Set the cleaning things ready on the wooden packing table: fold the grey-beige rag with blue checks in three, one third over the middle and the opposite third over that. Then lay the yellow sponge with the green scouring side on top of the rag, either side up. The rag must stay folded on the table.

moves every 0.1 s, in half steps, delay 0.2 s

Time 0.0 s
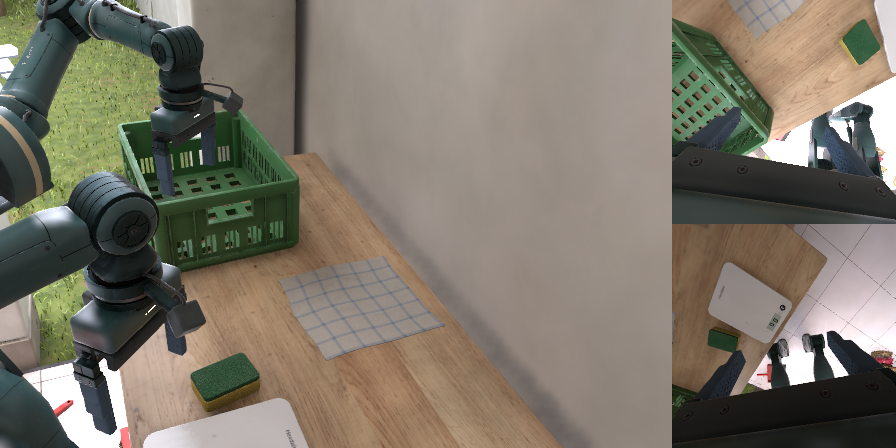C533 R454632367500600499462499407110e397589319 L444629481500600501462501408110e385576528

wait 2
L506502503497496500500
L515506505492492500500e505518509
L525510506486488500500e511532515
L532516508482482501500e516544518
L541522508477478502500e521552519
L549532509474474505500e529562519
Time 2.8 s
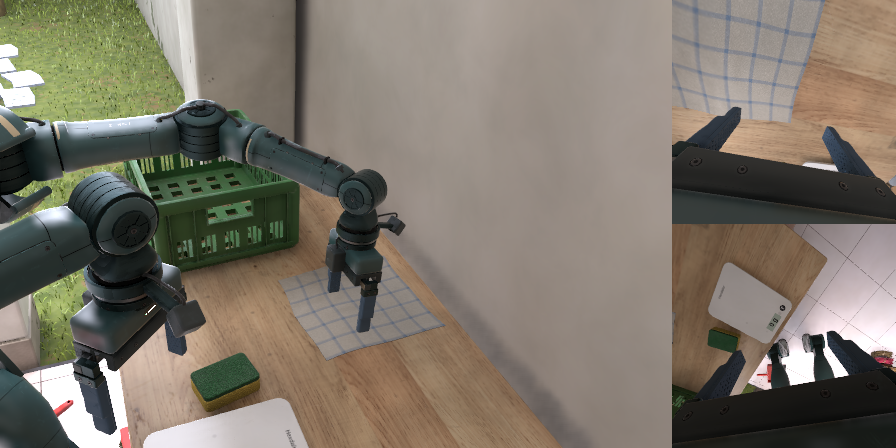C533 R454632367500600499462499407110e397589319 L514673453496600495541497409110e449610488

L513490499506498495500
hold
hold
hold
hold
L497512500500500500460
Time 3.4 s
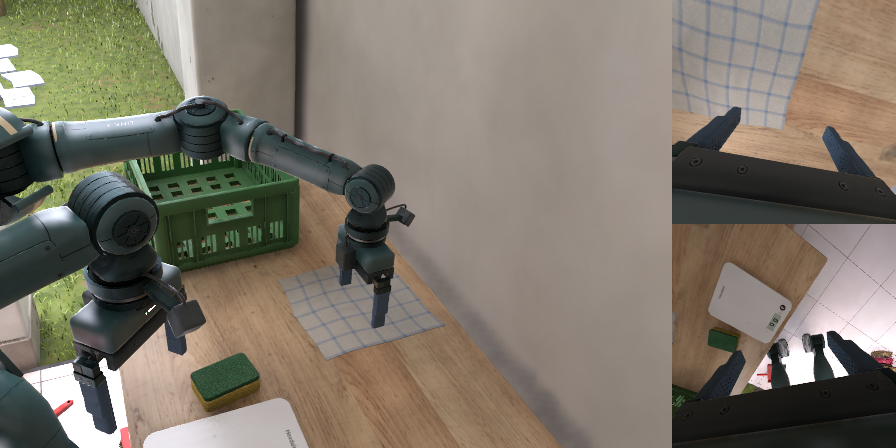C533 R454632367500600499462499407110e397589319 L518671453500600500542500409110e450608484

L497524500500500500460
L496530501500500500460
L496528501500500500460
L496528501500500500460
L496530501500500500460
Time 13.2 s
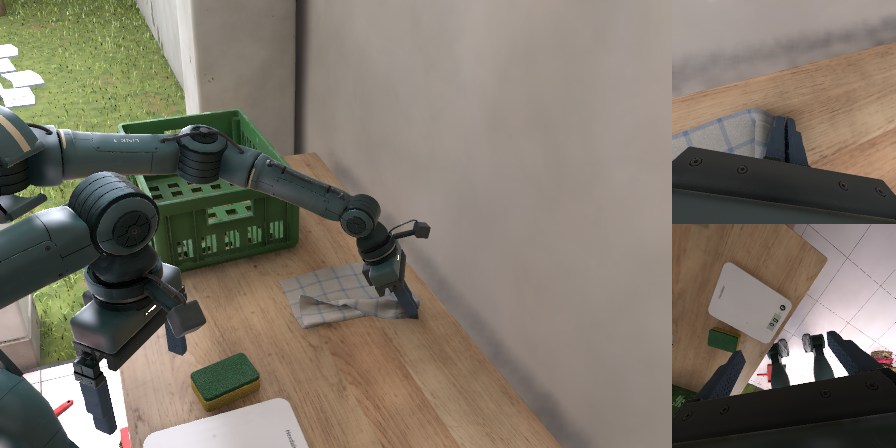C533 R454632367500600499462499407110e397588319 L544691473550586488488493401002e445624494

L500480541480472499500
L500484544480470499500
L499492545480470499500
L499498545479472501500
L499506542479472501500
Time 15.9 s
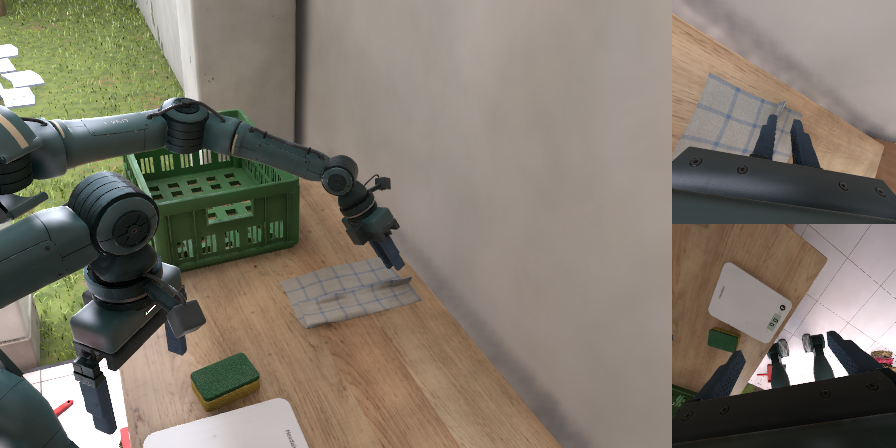C533 R454632367500600499462499407110e397588319 L533681496549586489551461423020e433617513

L419496504512512530500
L416496504512512530500
L415496506510514531500
L416500504510514531500
L421504503512512530500
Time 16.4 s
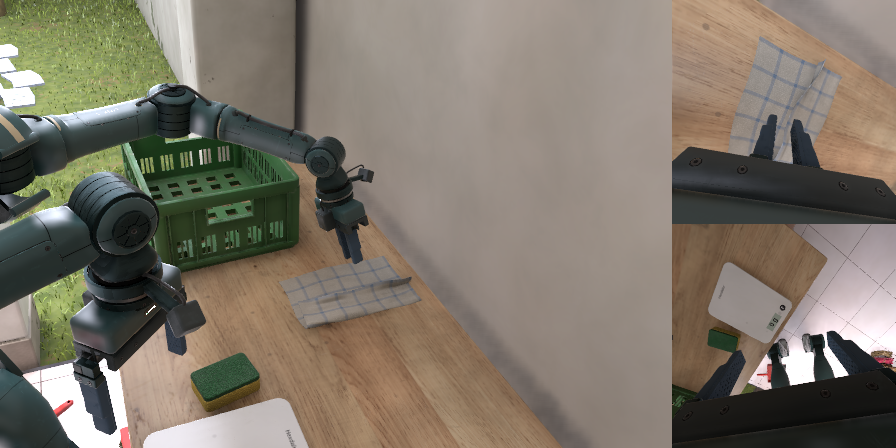C533 R454632367500600499462499407110e397588319 L514680497525596493550481415020e427615518

L435508504509510524500
L455512504506508519500
L476510503
L492504500
hold
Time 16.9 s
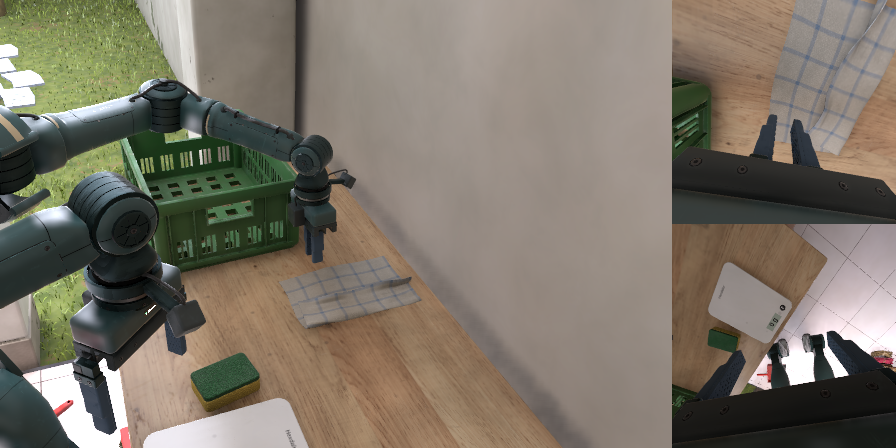C533 R454632367500600499462499407110e397588319 L495681499501600500543500410020e424614522

hold
L500520503502496496500
L500540506505492490500
L500552508505492490500
L500548506503496492500
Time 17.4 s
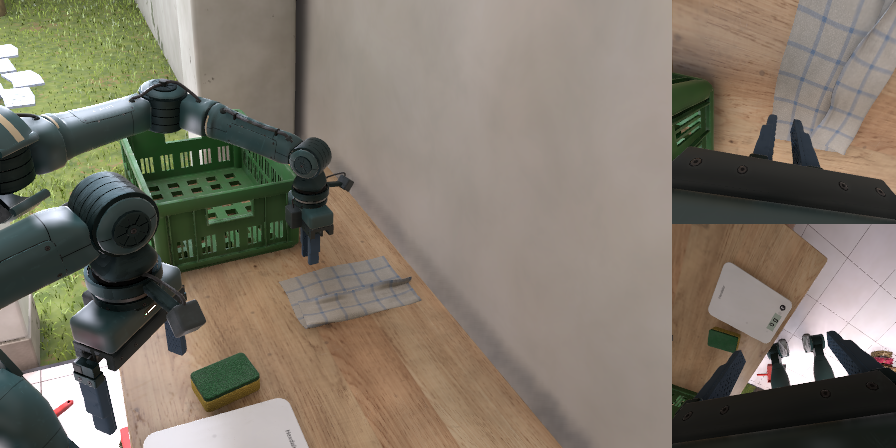C533 R454632367500600499462499407110e397588319 L494684499503600501545500410020e423615522

L500538503502498496500
L500526500
L501514499
hold
hold
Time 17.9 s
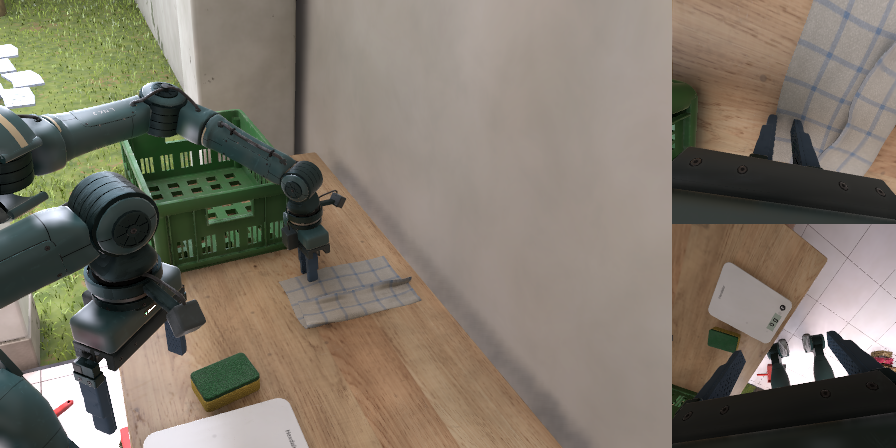C533 R454632367500600499462500407110e397588319 L494694500507600504547500412020e423617522

L502506496500500500490
L503506494500500500490
L503506492500500500492
L502506493499500501495
L503506494
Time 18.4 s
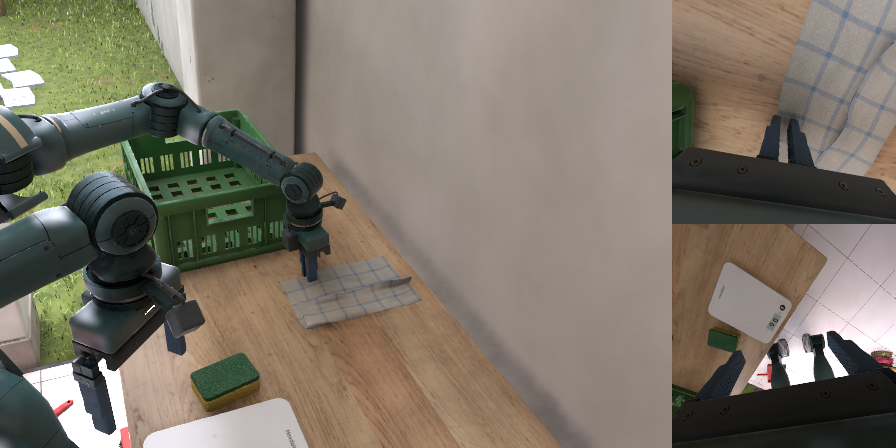C533 R454632367500600499462500407110e397588319 L495694499508600504548500412011e423617522

L503506494501502501500e509496495
L503498494508502503500e513492491
L502488493517504506500
L503476492527504508500
L503466489532506511495
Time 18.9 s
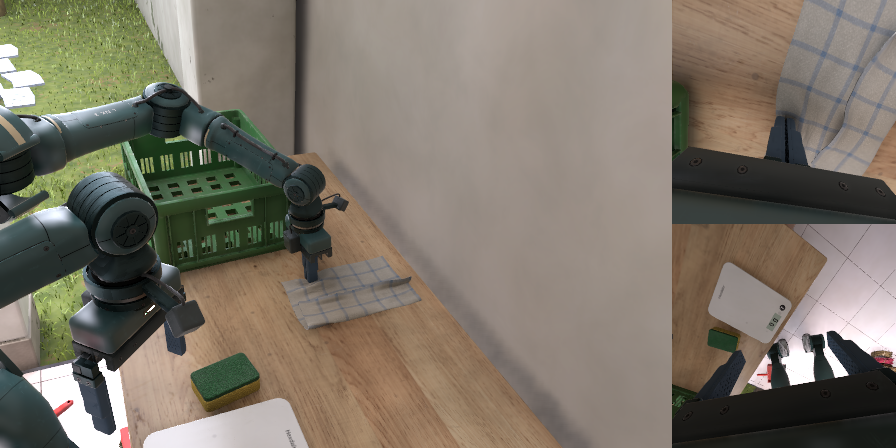C533 R454632367500600499462499407110e397589319 L495693498505600508547504412001e426616519

L508466485534506512500
L511470479535506511500
L512472475535506511500
L514476471535506511500
L514482468534506512500
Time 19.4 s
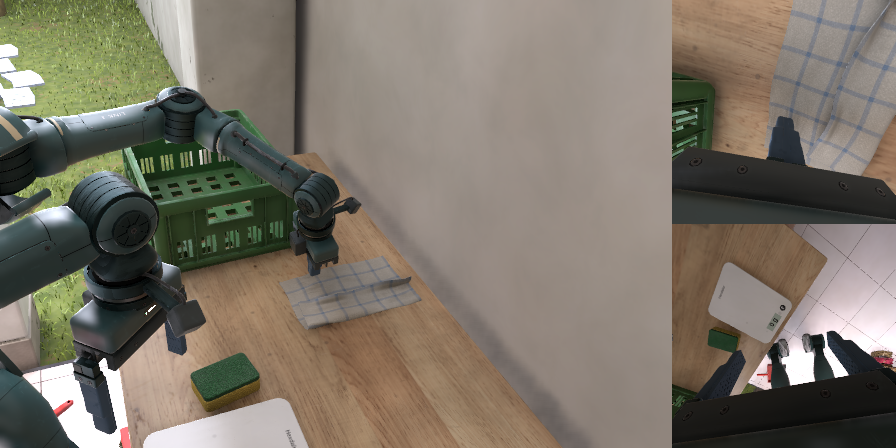C533 R454632367500600499462499407110e397589319 L497685493497593537540535415000e437614508

L515488464529504511500
L520498454520502506500
L523510448
L521526450
L518538458
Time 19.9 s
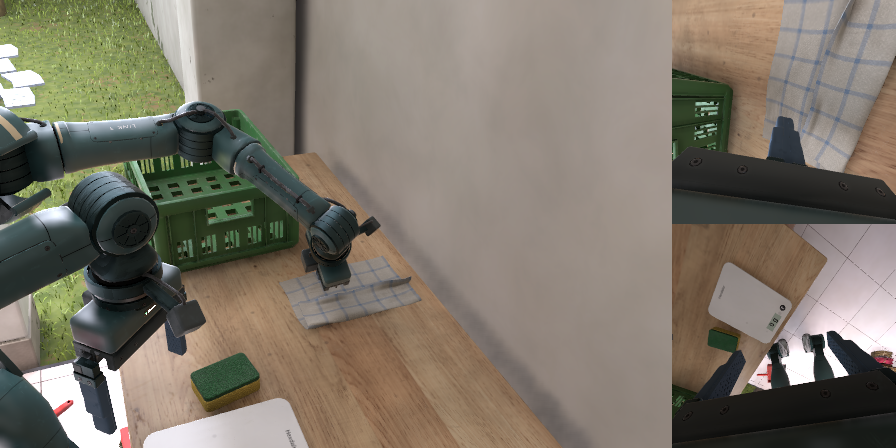C533 R454632367500600499462499407110e397589319 L502681485491581558534557425000e447615493

L511542473
L506534489
L503520497
hold
hold
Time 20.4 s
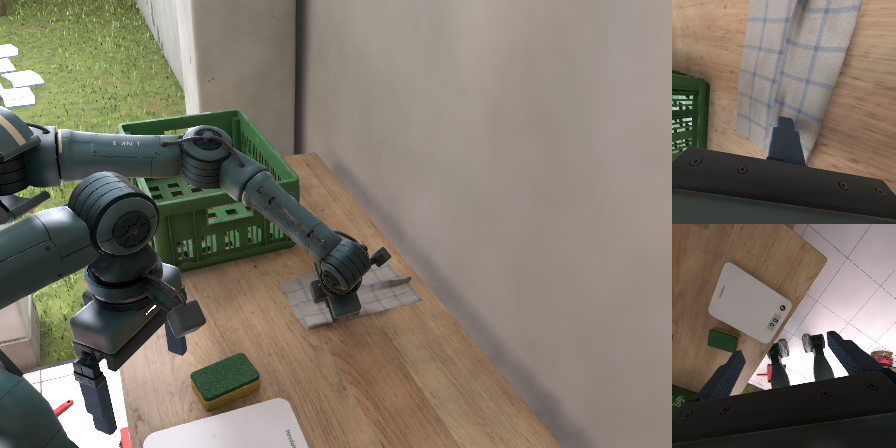C533 R454632367500600499462499407110e397589319 L506690476491581558533557425000e451620482

hold
L500474500500500500525e498482507
L497452503e497470517
L491448517493500498500e490464539
L486462532484498498500e478470562
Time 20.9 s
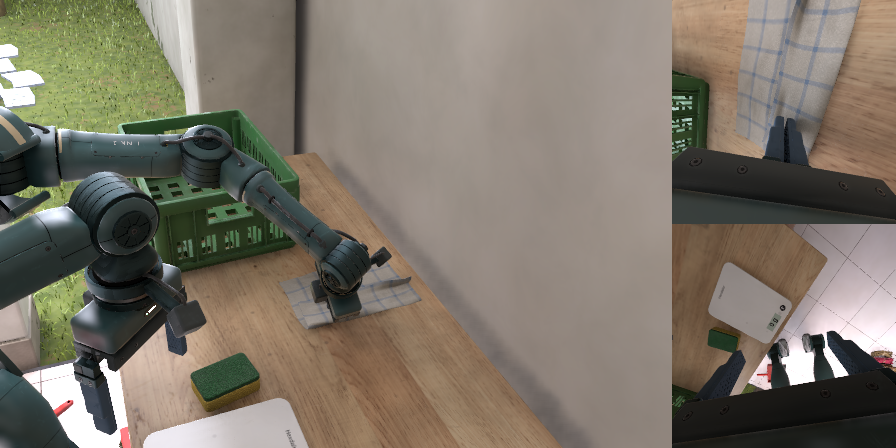C533 R454632367500600499462499407110e397589319 L506686476491581558533557425012e450618483

L485478536476494495500e472480573
L483494532470494495500e467494572
L483500532468494495500
L480500538466494493500
L479502542466492493500
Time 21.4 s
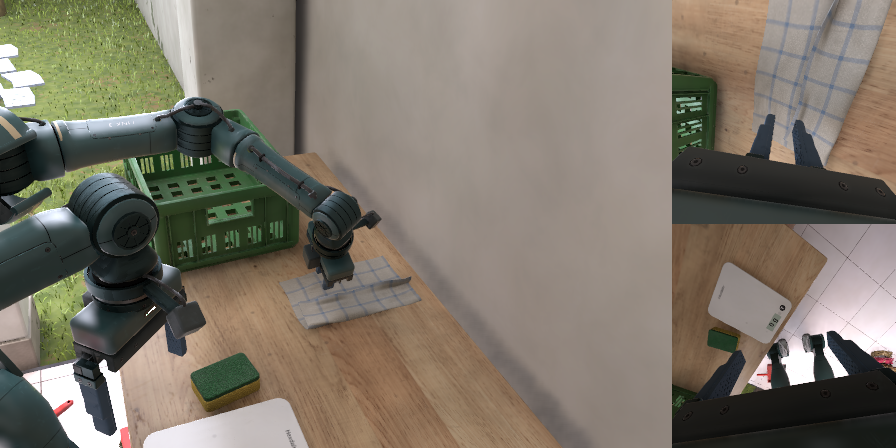C533 R454632367500600499462500407110e397589319 L501680484493592538539538416025e442613501

L479502542468492495500
L479500542468494495500
L480500540469494493500
L485500533475494494500
L489500524482496495500
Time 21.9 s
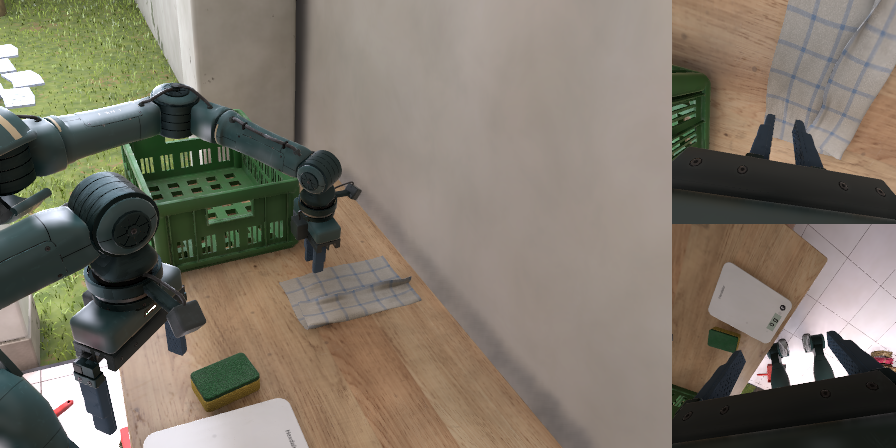C533 R454632367500600499462500407110e397589319 L496681494497599511545511411025e431614516

L494500511490498498500
L498500504
hold
hold
L503522500503500494500
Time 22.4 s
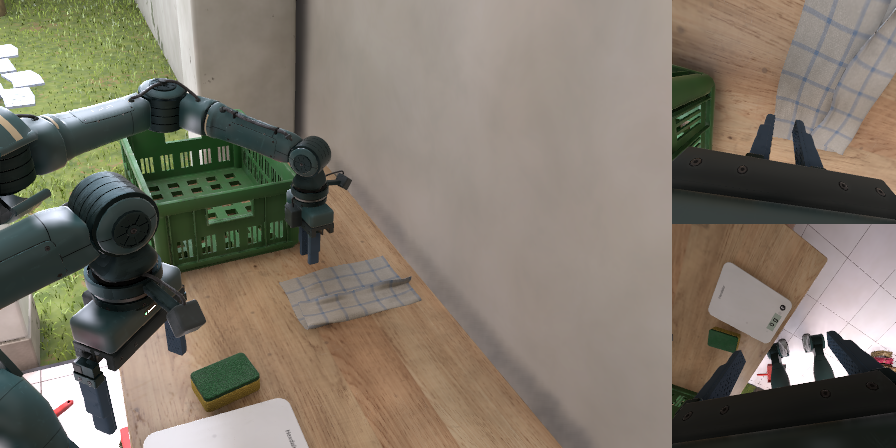C533 R454632367500600499462499407110e397589319 L494681499500600500547500412025e423614522

L506542497506498489500
L506552497506498489500
L504548499504500493500
L501538499
L501526499
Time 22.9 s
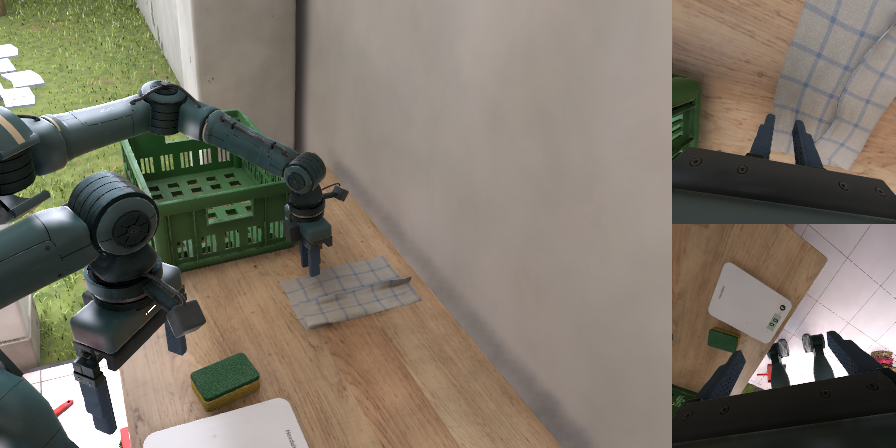C533 R454632367500600499462499407110e397589319 L495691498507600504548500412025e423616522

L500514500
hold
hold
L503506497500498500490
L503506494500498500490
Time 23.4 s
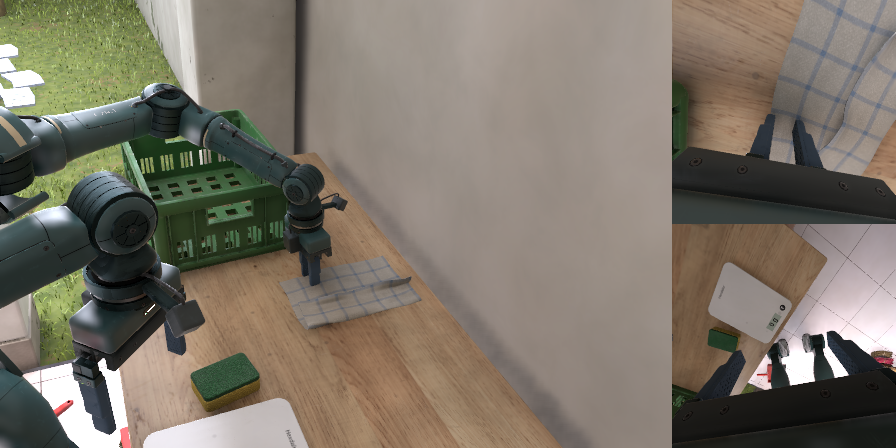C533 R454632367500600499462500407110e397589319 L495694498507600504548500412025e424617521

L503506492500500500490
L505506490500502500492
L505506490500500500495
L503506492
L502506496
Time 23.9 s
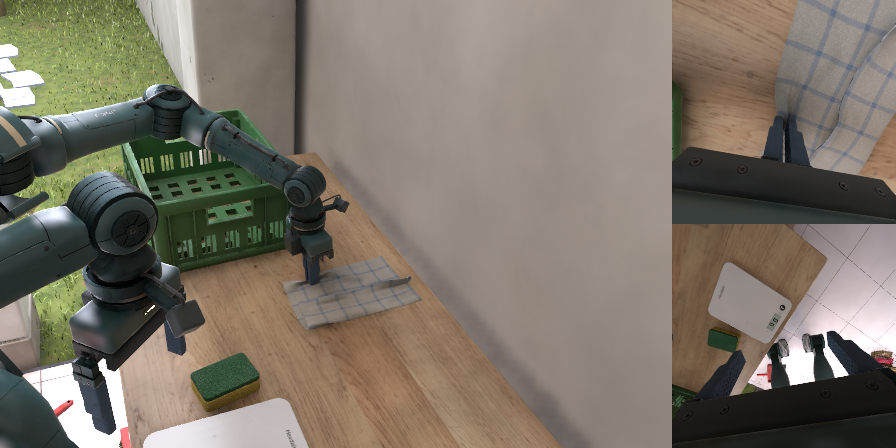C533 R454632367500600499462500407110e397589319 L496694496508600505548500412002e425617520

hold
L500498500507502504500
L501492499517504506500
L503482494524504508500
L505472490529504511500
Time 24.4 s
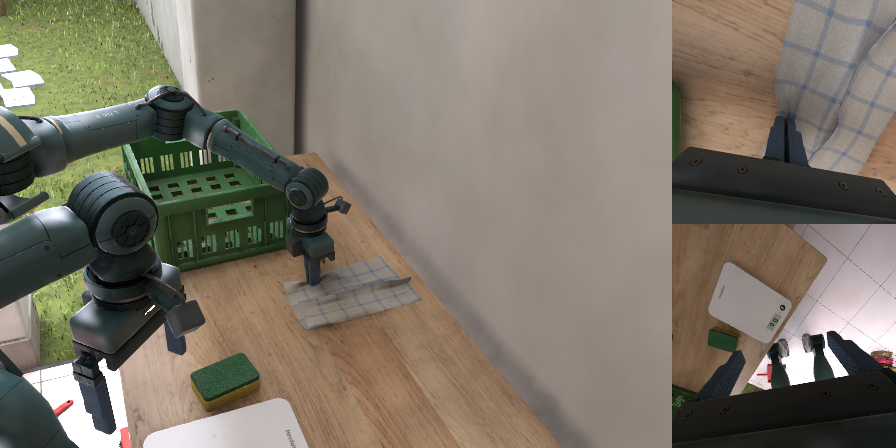C533 R454632367500600499462499407110e397589319 L497693496505599510547507412002e428617518

L506470486532506511500e541488459
L508474482532506511500e545486452
L509476480532504511500
L511480479534504512500
L511484476534506512500
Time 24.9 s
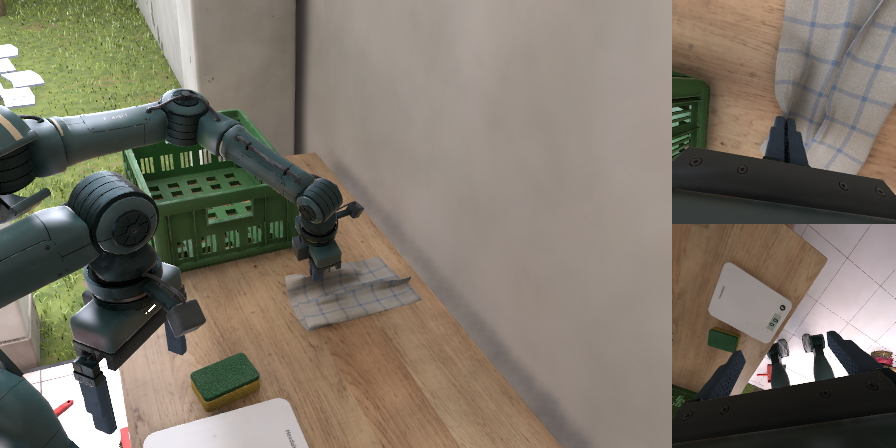C533 R454632367500600499462499407110e397589319 L499686492496593537541535416002e438614507

L514488471531506509500
L517494462521504508500
L521502455513502505500
L521518455
L517532460
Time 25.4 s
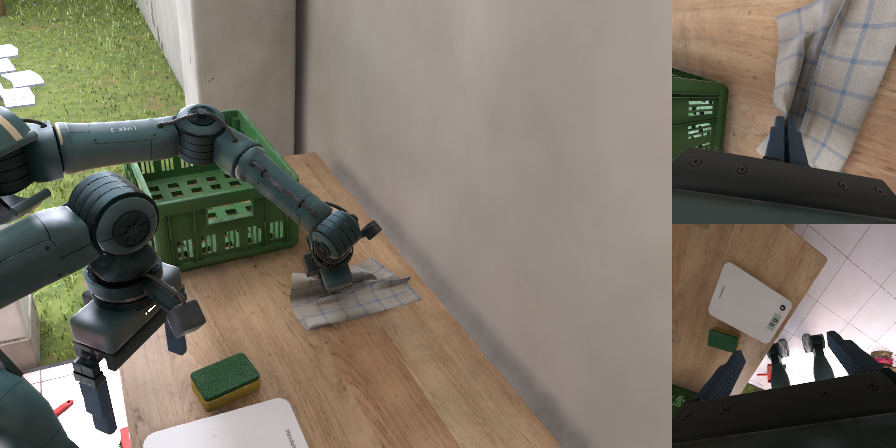C533 R454632367500600499462499407110e397589319 L503683483491581558534557425002e448616490

L511536473
L507530488
L503518497
hold
hold
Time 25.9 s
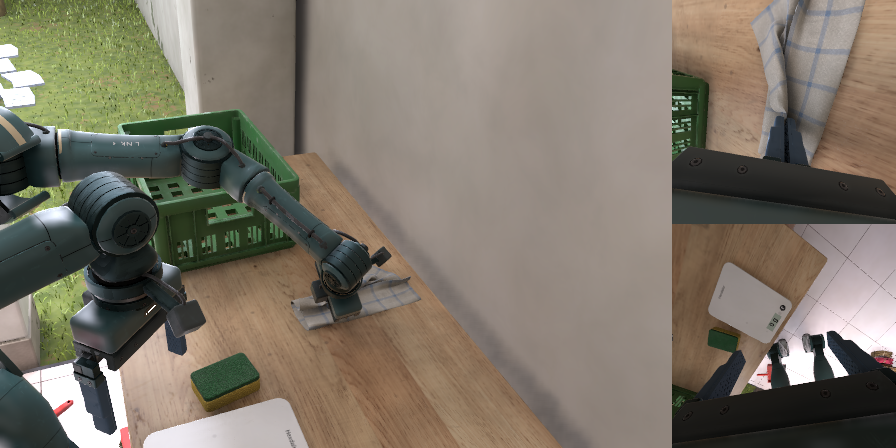C533 R454632367500600499462499407110e397589319 L506690477491581558534557426002e451620482

hold
L500500500500500500518
hold
hold
hold
hold
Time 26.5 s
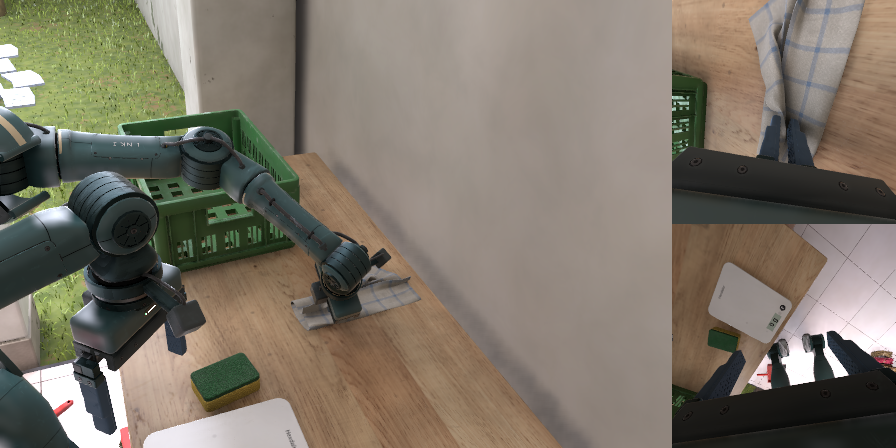C533 R454632367500600499462500407110e397589319 L506690477491581558534557426019e451620482

L500486494499498499500
L503466489497494494500
L513456502492488486500
L522460523489482477500
L528474545488478473500
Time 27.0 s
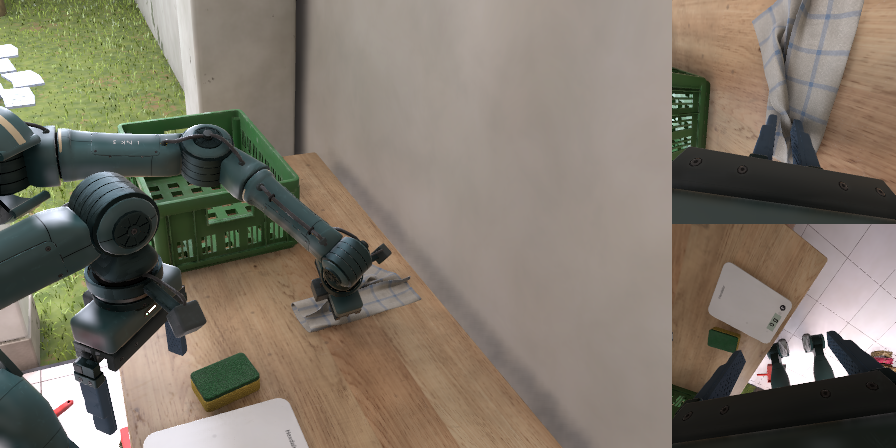C533 R454632367500600499462499407110e397589319 L506687475491581557537556426020e450619483

L531486553485478473500e484486545
L532492558485478473500e477488546
L531494559487478471500e480494543
L531496559487478471500
L532494560487480471500
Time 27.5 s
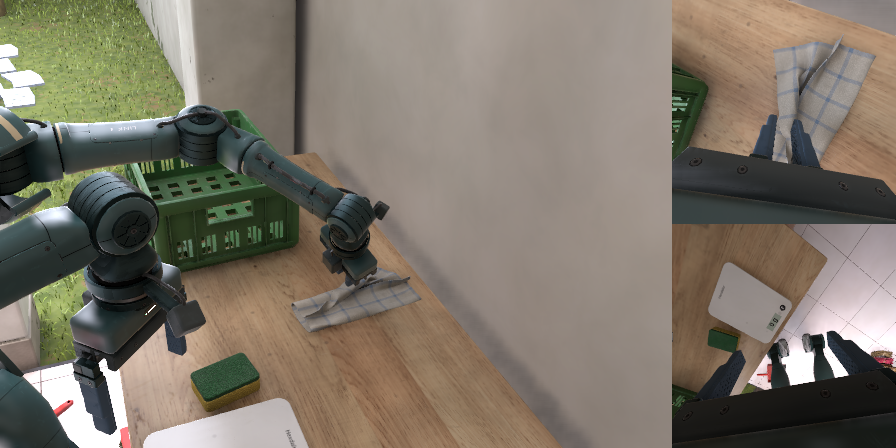C533 R454631367500600499462499407110e397588319 L513680487502588547561536430020e446615494

L533496559487480471500
L532502558485478473500
L527508549488482478500
L519510537492486483500
L511508520496492490500
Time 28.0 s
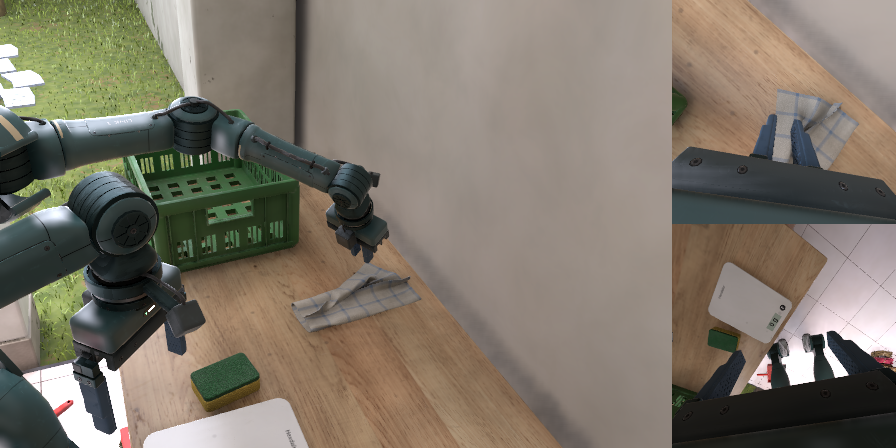C533 R454632367500600499462500407110e397588319 L521680503517591538580509441020e441615503

L504504507499498496500
hold
hold
L508516509500504500500
L518534519500510500500
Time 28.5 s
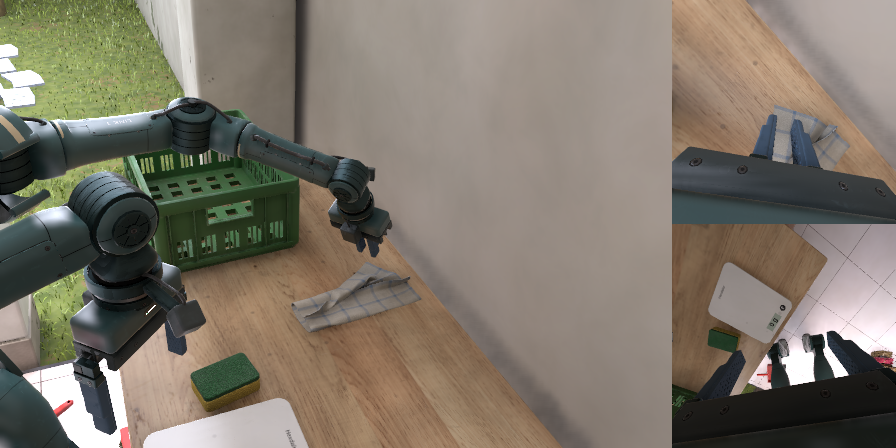C533 R454632367500600499462499407110e397588319 L524681508523591535584500446020e439616505

L516544518500510500500
L509544513500506500500
L505536506
L503528503
hold
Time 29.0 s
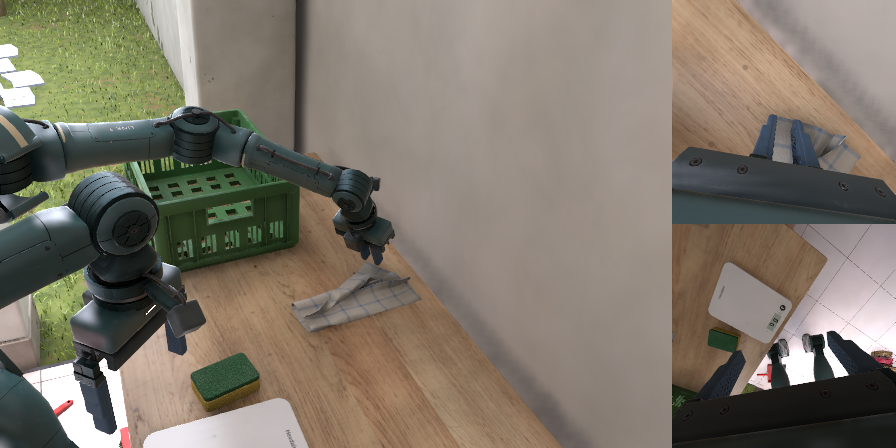C533 R454632367500600499462499407110e397588319 L527691511525591534581500441020e441621502

L497506500500500500497
L500506500500500500490
hold
L500506497500500500509
L499506499
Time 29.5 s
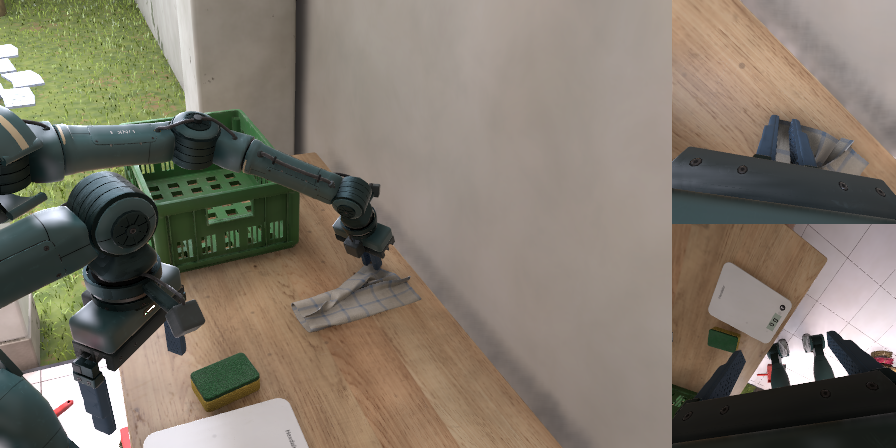C533 R454632367500600499462500407110e397588319 L527692512525591534581500441011e441622501

hold
hold
L500508500500500500490
L504508499500500500490
L506508497499500501491
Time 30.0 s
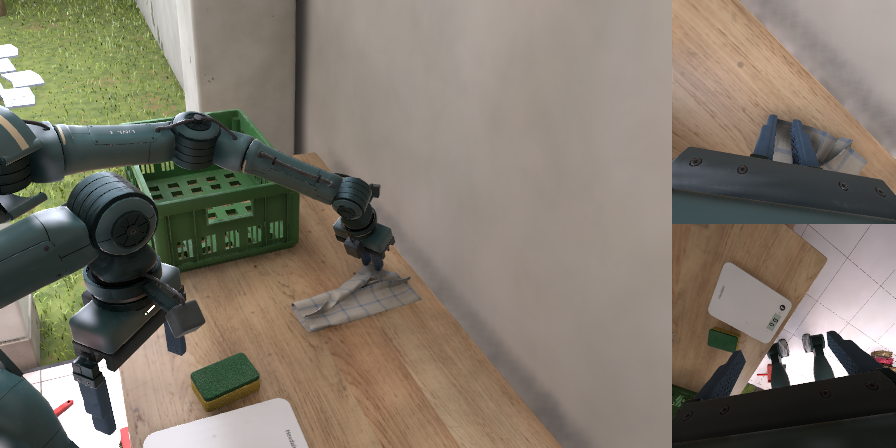C533 R454632367500600499462500407110e397588319 L527692511526590534581500441019e441622501

L506508495499500501495
L506508495500500500495
L506508495
hold
L502506496500502503500
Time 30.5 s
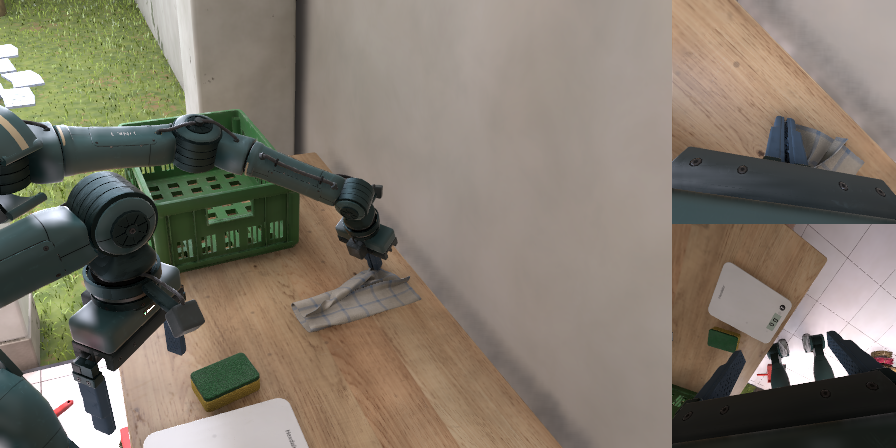C533 R454631367500600499462500407110e397588319 L528692511525590534581500441002e443622500

L502500496504508502500
L503492494507516502500e501484504
L507478490513522502500e503484503
L515468483516526502500e503484497
L519470477517530503500
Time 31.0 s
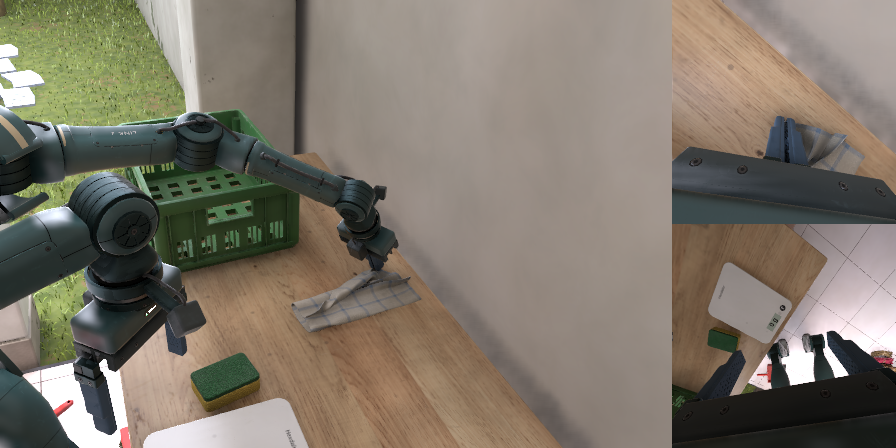C533 R454632367500600499462499407110e397589319 L530690509528589537574504433002e443620499

L524476472517530503500
L527480467517530503500
L528484466517528503500
L529492464517528503500
L529498464517530503500
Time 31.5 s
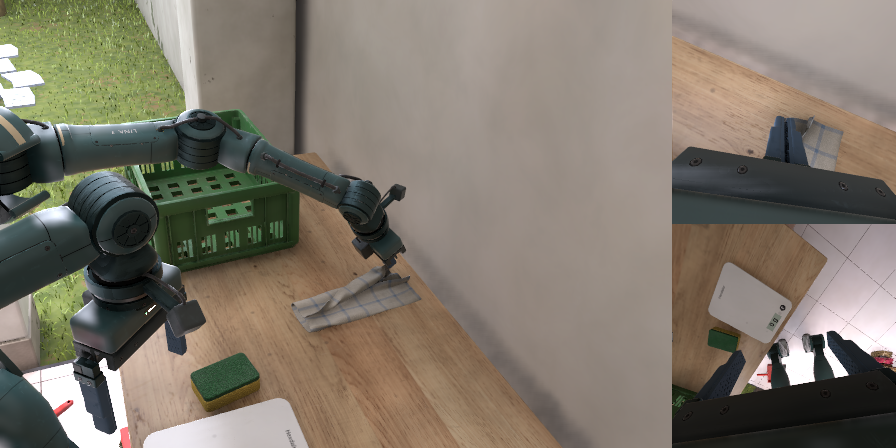C533 R454632367500600499462499407110e397589319 L535684503534584541555517419002e445618496

L528506468517530503500
L525512471517530503500
L521520475518530502500
L513522479518528502500
L506522489513522502500
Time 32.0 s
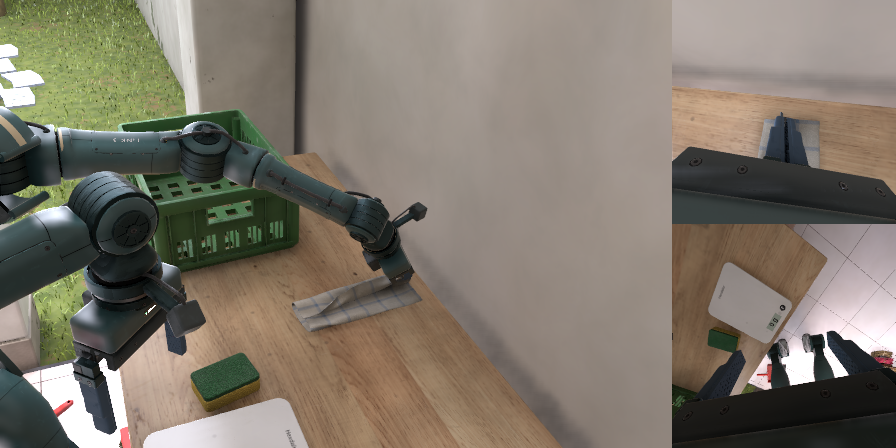C533 R454632367500600499462499407110e397589319 L543686493544579543528534410002e449621486

L503518494508516503500
L501508499504508502500
hold
L500500500
L499500501500500500500
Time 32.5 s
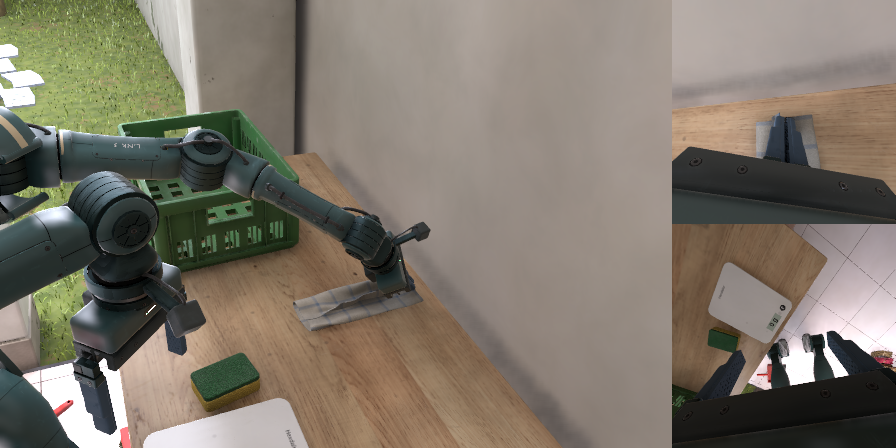C533 R454632367500600499462499407110e397589319 L544689491548576543516541410002e449623485

hold
hold
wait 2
L501500499500500500518
hold
hold
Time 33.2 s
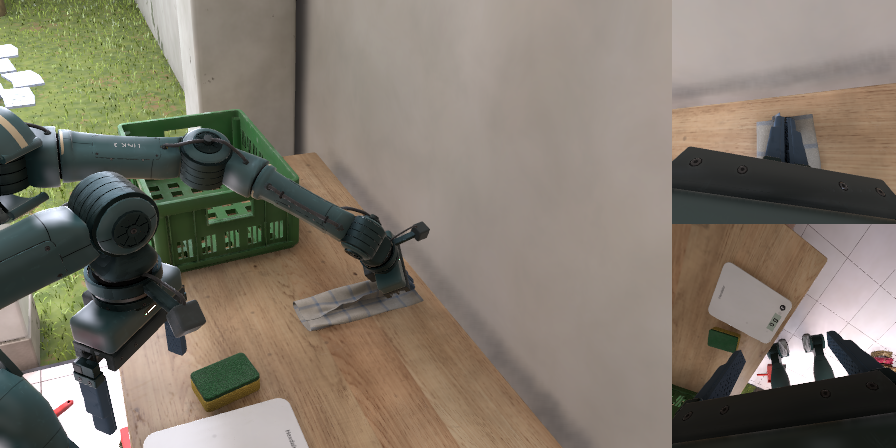C533 R454632367500600499462499407110e397589319 L544689492548576543516541410006e449623485

hold
L499500501
L493480496
L482458487496496501540
L457452466490492504540e489456538
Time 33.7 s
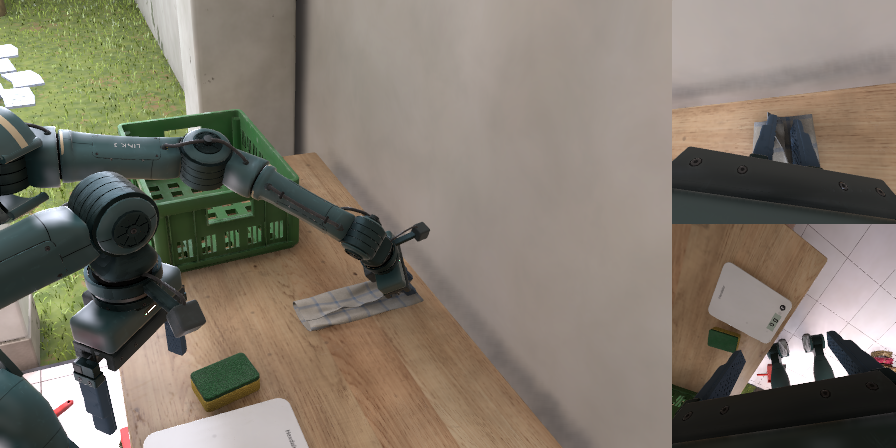C533 R454632367500600499462499407110e397589319 L544688491548576543516541410020e449622487

L432462448486488508540
L419476437483484511540
L412488432483484511540
L410492431483484511536
Re500502500 L409492432483484511500e491486517
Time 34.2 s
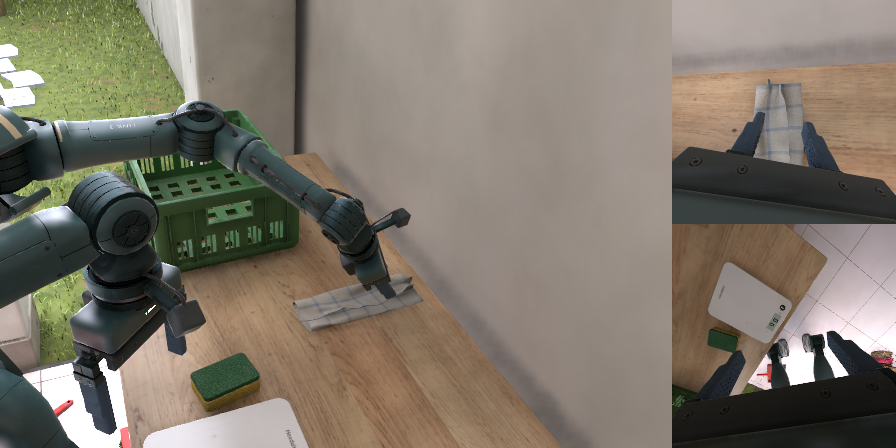C533 R454632367500600499462499407110e397588319 L527679477539584538524530408060e445614497

L410492431483484511500
L410492431481484512500
L410492431481484512500
L410492431483482511500
L409494429484482512500e502494496
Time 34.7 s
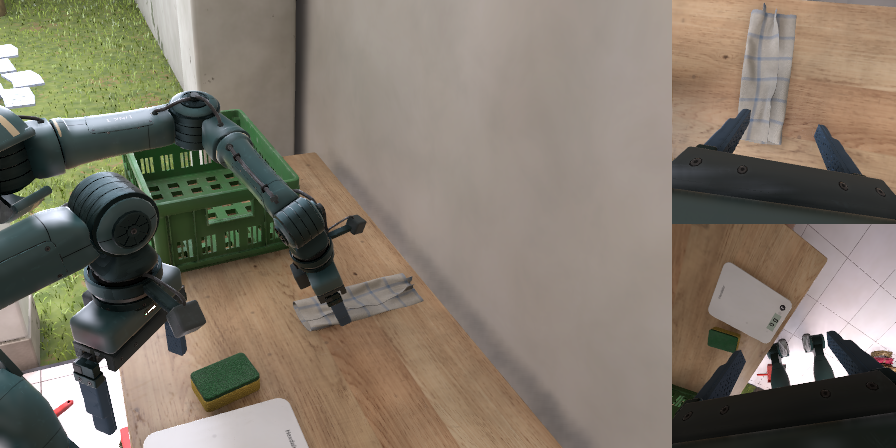C533 R454632367500600499462499407110e398589319 L504677459527592528536517408087e442611501

L410494428483484514500
L410492428481484512500
L410492431483484511500
L410500431483484511500
L413508431483484511500e509502483
